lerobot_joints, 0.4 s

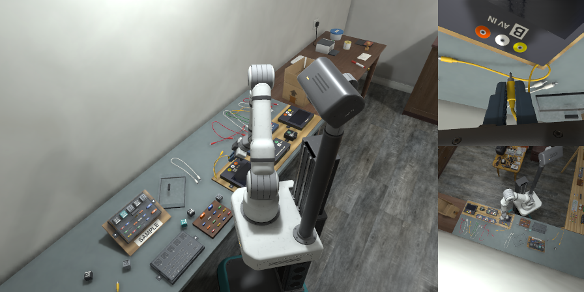R joints 100 36 137 -85 -32 2, 107 -400 121, 49 -24 -84, 29 95 -11, 9. Torso joints 599. Base. Camera 314 731 1279, -9 -73 -68, -99 16 -4
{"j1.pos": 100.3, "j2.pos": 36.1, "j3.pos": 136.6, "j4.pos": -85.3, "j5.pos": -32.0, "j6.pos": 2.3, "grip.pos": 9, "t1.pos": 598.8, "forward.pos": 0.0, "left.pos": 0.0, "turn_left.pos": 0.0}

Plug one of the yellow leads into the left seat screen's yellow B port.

{"j1.pos": 104.6, "j2.pos": 44.2, "j3.pos": 133.3, "j4.pos": -89.8, "j5.pos": -39.9, "j6.pos": 4.6, "grip.pos": 0, "t1.pos": 598.8, "forward.pos": -0.3, "left.pos": 0.0, "turn_left.pos": 0.0}
